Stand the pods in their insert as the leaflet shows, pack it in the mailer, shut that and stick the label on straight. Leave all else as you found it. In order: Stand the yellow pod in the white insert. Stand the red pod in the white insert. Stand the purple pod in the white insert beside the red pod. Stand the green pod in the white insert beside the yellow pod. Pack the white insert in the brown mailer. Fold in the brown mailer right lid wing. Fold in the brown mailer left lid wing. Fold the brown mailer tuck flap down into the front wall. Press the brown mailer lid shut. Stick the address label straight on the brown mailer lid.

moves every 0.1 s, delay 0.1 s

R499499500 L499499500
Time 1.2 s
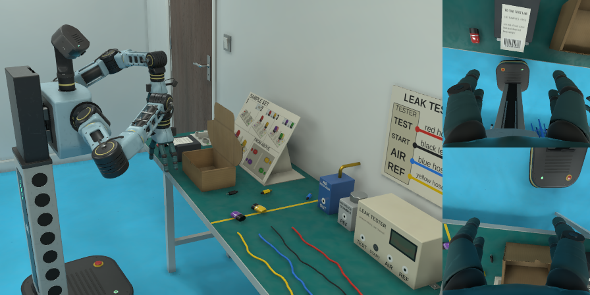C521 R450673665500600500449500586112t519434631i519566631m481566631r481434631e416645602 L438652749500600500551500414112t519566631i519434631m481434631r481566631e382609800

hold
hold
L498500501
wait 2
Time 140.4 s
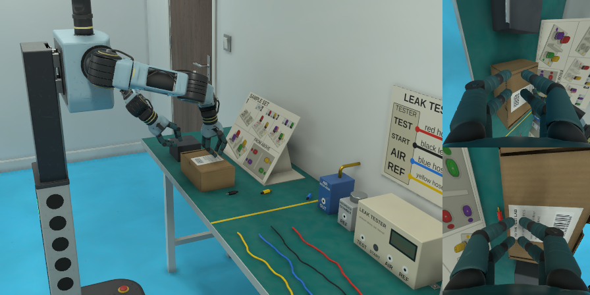C521 R500681709520597513411524461004t519490631i519511631m481510631r481490631e479596633 L455673726562573528567432531014t519515631i519485631m481485631r481515631e388614777

R506512495 L492496524
R496512495e498503503 L496498511
R490508494
R483504490
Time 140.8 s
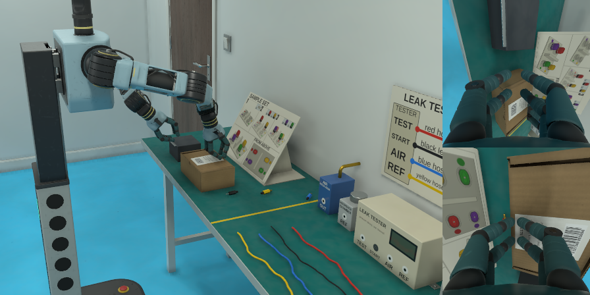C521 R501684708526596512413529461001t519490631i519507630m481507630r481490631e478597633 L453672733562573528566432531014t519515631i519485631m481485631r481515631e383610781

R475503487
R468503484i500504502m500505502
R464503483i500505502
R462503482i500506503m500506503
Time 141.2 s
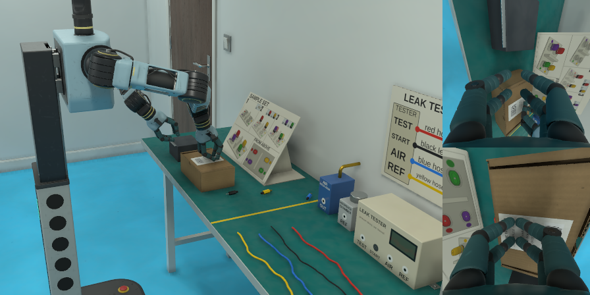C521 R492685704527596512413529461000t519490631i519506630m481506629r481490631e480596629 L453673733562573528566432531014t519515631i519485631m481485631r481515631e383610781

R463503482i500507503m500507503
R469503485m500507503
R477502488i500507503m500507503
R488495493i500508503m500508503
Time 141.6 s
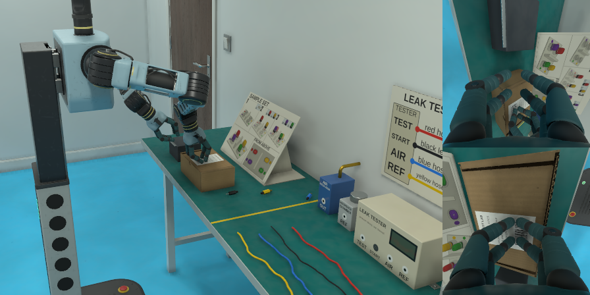C521 R482685699527596512413529461001t519490631i519507630m481507630r481490631e480596626 L453672733562573528566432531014t519515631i519485631m481485631r481515631e383610781

R499488499
R519487513i500507502m500507502e500491509
R537490527i500499500m500499500
R551495538i500496498m500496498
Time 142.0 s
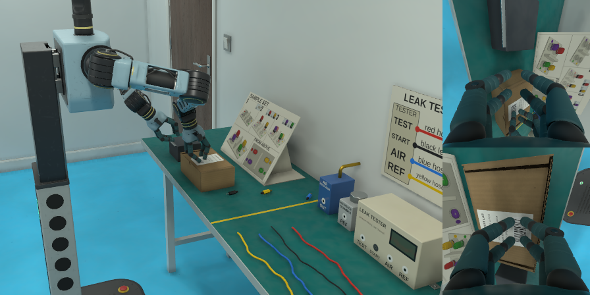C521 R486682702526596512413528461008t519490631i519514633m481514633r481490631e480594628 L453672733562573528566432531014t519515631i519485631m481485631r481515631e383610781

R553498539
R537505528i500497499m500497499
R517512513
R500512501
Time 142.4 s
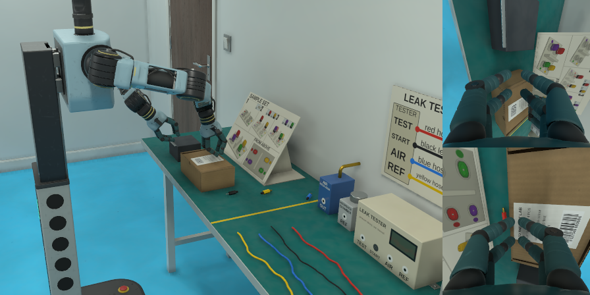C521 R500683713525596511412527461004t519490631i519510631m481510631r481490631e477597638 L453673733562573528567432531014t519515631i519485631m481485631r481515631e383610781

R491507495
R483504490
R475503487i500503501m500503501
R468503484i500505502m500505502
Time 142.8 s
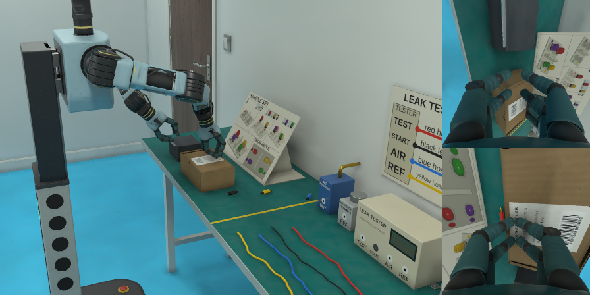C521 R496685711526596512413529461000t519490631i519506630m481506630r481490631e477597636 L453673733562573528566432531014t519515631i519485631m481485631r481515631e383610781

R464503482e505497489
R462503481i500506502m500506502e505496489
R464503481i500507502m500507502
R469503484
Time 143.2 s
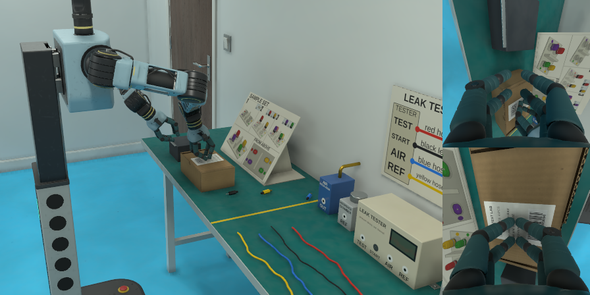C521 R484685705527596512413529461000t519490631i519507630m481507630r481490631e479596632 L453673733562573528566432531014t519515631i519485631m481485631r481515631e383611781

R477502488i500508503m500507503
R488495493m500507503
R496489497m500507503
R500488499i500506502m500506502
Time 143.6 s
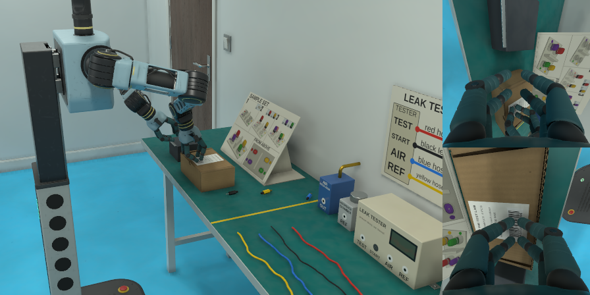C521 R479684703526596512413529461006t519490631i519513632m481513632r481490631e480595630 L453673733562573528566432531014t519515631i519485631m481485631r481515631e383611781

R500492500i500499500m500499500
Ri500496499m500496499
hold
Ri500497499m500497499
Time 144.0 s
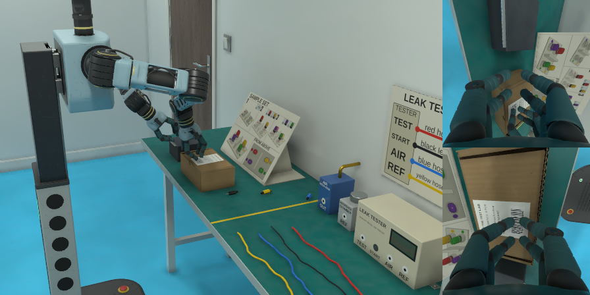C521 R479682703526596512413528461004t519490631i519511632m481511632r481490631e480595630 L453673733562573528566432531014t519515631i519485631m481485631r481515631e383611781

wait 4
L499499499
hold
hold
R500492499t500488500i500512500m500512500r500488500 Lt500512500i500489500m500488500r500512500
R500484498t500476500i500523500m500524500r500476500 Lt500519500i500481500m500481500r500519500
R500472493t500471500i500531499m500531499r500469500
R501466484t500478500i500523499m500523499
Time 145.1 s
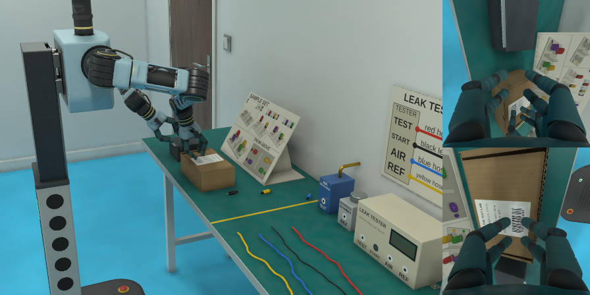C521 R479679703526596512413528461035t519474631i519524632m481525632r481476632e481592629 L453672733562573528566432531040t519529631i519473631m481473631r481527632e383611781

R503464469
R504468454
R505472443
R505474438e502477439
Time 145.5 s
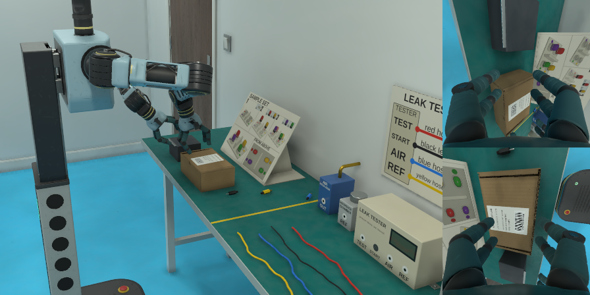C521 R480667693526596512413529461068t519457631i519542631m481542631r481458631e484585615 L453672733562573528566432531052t519534631i519466631m481466631r481534631e383610781

R506474437e496477437 Le500500500
R506475439
R505478445
R503481454
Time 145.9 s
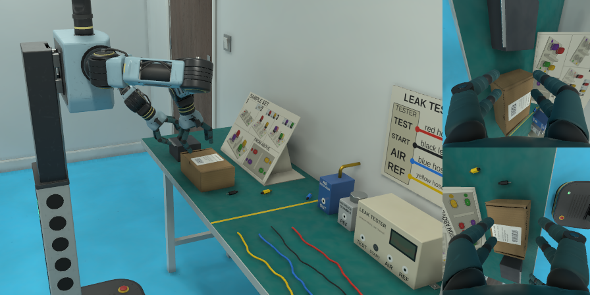C521 R482659672526596513413529461069t519457631i519542631m481542631r481458631e481578593 L453672733562573528567432531052t519534631i519466631m481466631r481534631e383610781

R502487467
R501492479
R500496489 L499500500
hold
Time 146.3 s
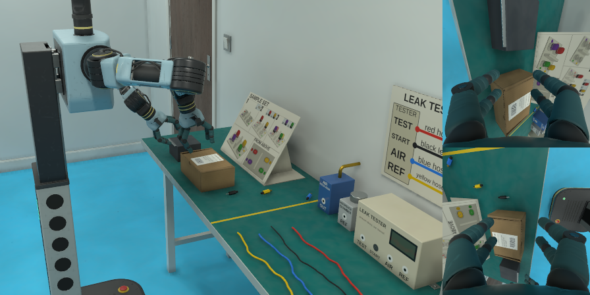C521 R483655661526596512413529461069t519457631i519542631m481542631r481458631e477576583 L453672733562573528566432531052t519534631i519466631m481466631r481534631e383611781

hold
hold
hold
hold
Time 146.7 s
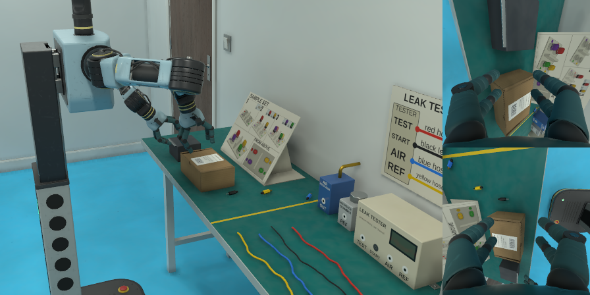C521 R483654661526596512413528461069t519457631i519542631m481542631r481458631e477576583 L453672733562573528567432531052t519534631i519466631m481466631r481534631e383611781

hold
hold
hold
hold
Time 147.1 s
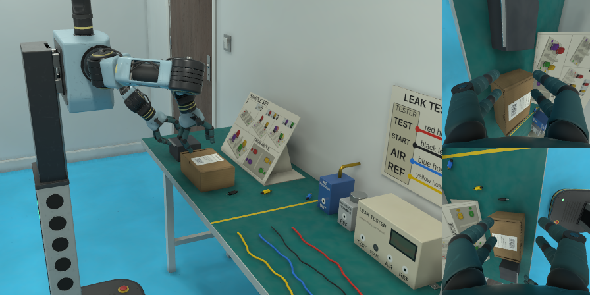C521 R483654661526596512413528461069t519457631i519542631m481542631r481458631e477576583 L453672733562573528567432531052t519534631i519466631m481466631r481534631e383611781

hold
hold
hold
hold
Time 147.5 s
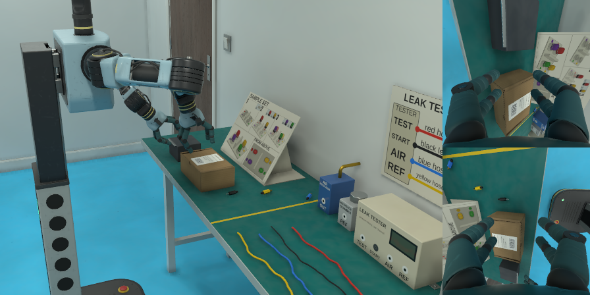C521 R483654661526596512413528461069t519457631i519542631m481542631r481458631e477576583 L453672733562573528567432531052t519534631i519466631m481466631r481534631e383611781

done
